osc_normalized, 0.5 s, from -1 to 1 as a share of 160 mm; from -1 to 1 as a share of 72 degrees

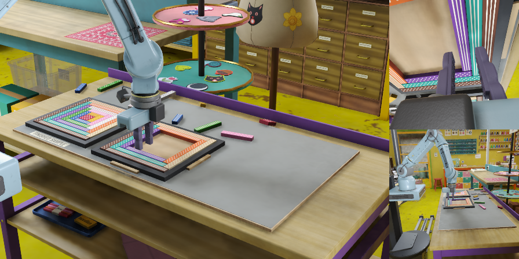R 468 -201 773, 0 0 -100, -100 -2 0, 25. Base. Camera -443 -1038 1352, 72 55 -41, 61 -80 -1

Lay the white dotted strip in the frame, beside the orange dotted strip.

[0.482, 0.359, 0.044, -0.002, -0.017, 0.310, 0.30, 0.000, 0.000, 0.000]
